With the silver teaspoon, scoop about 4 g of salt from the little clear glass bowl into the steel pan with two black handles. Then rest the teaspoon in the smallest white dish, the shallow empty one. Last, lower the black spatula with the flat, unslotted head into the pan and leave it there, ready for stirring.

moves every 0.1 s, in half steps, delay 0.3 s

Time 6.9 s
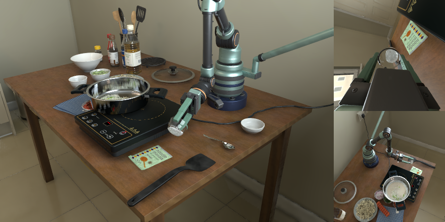C527 R505614444450525417498595530062

hold
hold
hold
hold
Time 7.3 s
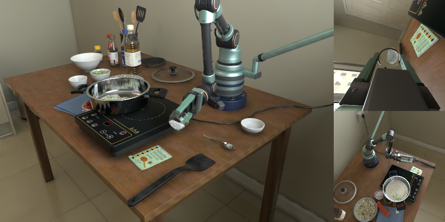C527 R506610445449512415492598519062

hold
hold
hold
R498508496507500497500
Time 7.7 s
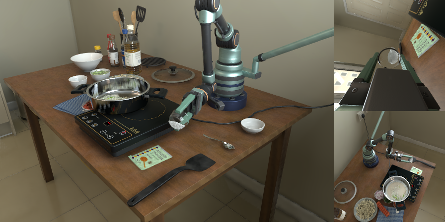C527 R506610445449512415492598519061

R495518492515500491500
R495526490528500482500
R496532488537500476500
R500534493541500474500
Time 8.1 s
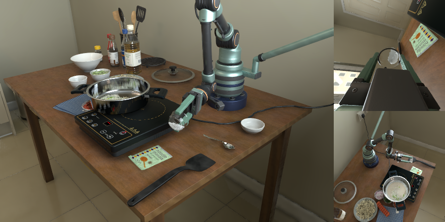C527 R505612444449519416494597525062

R502532497543500473500
R503530502545498474500
R506528506545498474500
R507526507545500472500
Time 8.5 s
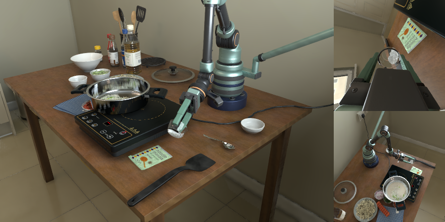C527 R505619442456551426511585552062

R509524508545500472500
R510524511543500473500
R511522512543498473500
R511522512545498474500
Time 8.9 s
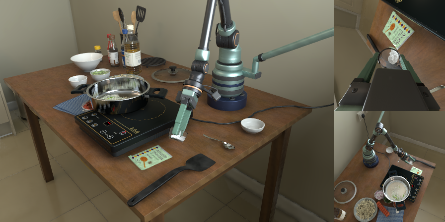C527 R506624443470580449525559577062

R511522512543500473500
R511524512542500475500
R510526511539500477500
R507528507527500484500
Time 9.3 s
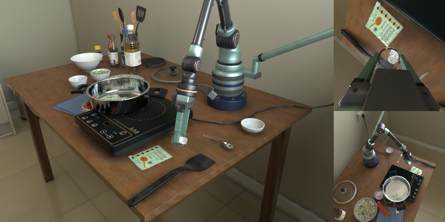C527 R508629445488597479533524591062

R502530504513500492500
R502528501
R500522500500500500500
R500512500
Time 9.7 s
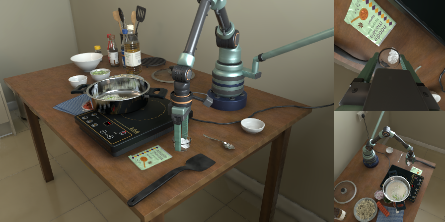C527 R509635447500600500534500594062

hold
hold
hold
hold
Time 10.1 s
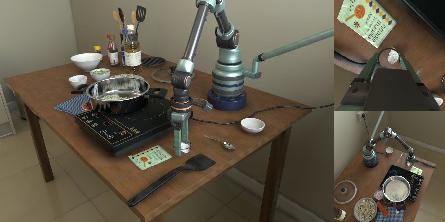C527 R509637447500600500534500594062

hold
R500504500500500500516
hold
hold
